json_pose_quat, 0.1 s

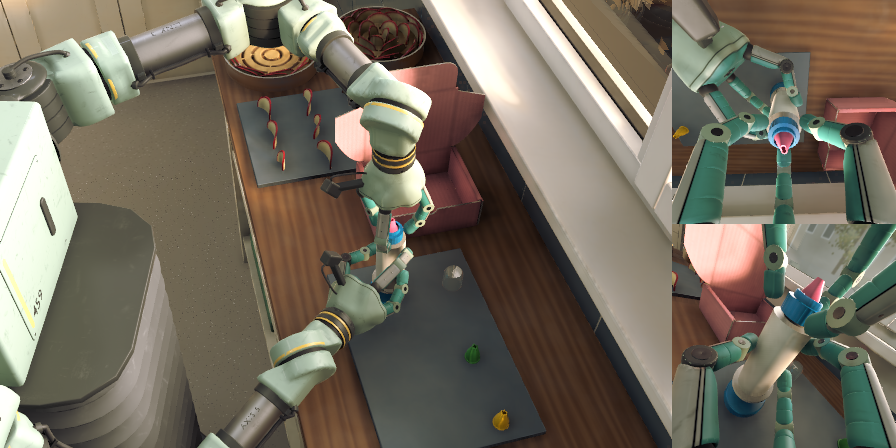R 554 189 862, 57 82 -6, 82 -57 0, 48, tips 0 -41 147, 24 14 145, -23 14 145. L 543 200 926, 3 3 -100, -70 72 0, 41, tips 0 29 146, 25 -14 146, -25 -14 147. Base. Camera 474 -612 1839, -1 67 -74, 100 2 1
{"right": {"position": [0.554, 0.189, 0.862], "rotation": [0.316, -0.646, -0.338, -0.607], "gripper": 0.048, "thumb": [0.000, -0.041, 0.147], "index": [0.024, 0.014, 0.145], "middle": [-0.023, 0.014, 0.145]}, "left": {"position": [0.543, 0.200, 0.926], "rotation": [0.019, -0.377, 0.926, 0.008], "gripper": 0.041, "thumb": [0.000, 0.029, 0.146], "index": [0.025, -0.014, 0.146], "middle": [-0.025, -0.014, 0.147]}, "base": [0.000, 0.000, 0.000]}

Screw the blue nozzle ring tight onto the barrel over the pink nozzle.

{"right": {"position": [0.554, 0.189, 0.861], "rotation": [0.316, -0.645, -0.338, -0.608], "gripper": 0.033, "thumb": [0.000, -0.018, 0.140], "index": [0.020, 0.000, 0.141], "middle": [-0.023, 0.001, 0.143]}, "left": {"position": [0.543, 0.199, 0.926], "rotation": [0.019, -0.503, 0.864, 0.006], "index": [0.024, -0.013, 0.146]}}
